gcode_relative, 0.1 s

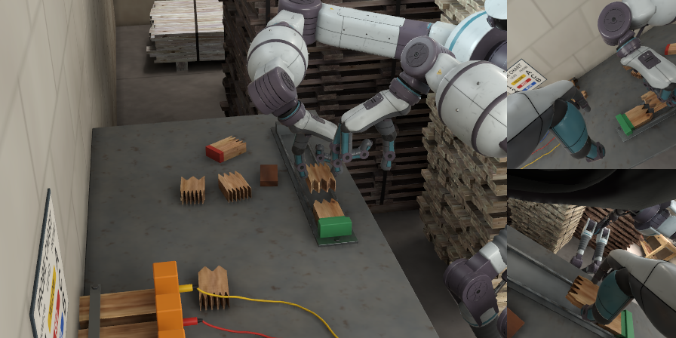R 588 -188 85, 0 -1 -100, -95 32 0, 32, tips 22 22 153, 21 94 155, 9 56 80. L 618 24 209, 0 0 -100, -95 32 0, 53, tips 22 -8 153, 21 -107 154, 9 -55 92. Base. Camera 1465 1205 985, -40 -78 -48, -89 46 -2

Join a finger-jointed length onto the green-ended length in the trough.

T1 G91 G1 X-0.6 Y0.9 Z-7.8 A0.0 B0.0 C0.5 S17.7
T2 G91 G1 X0.0 Y0.0 Z0.0 A0.0 B0.0 C0.0 S53.4
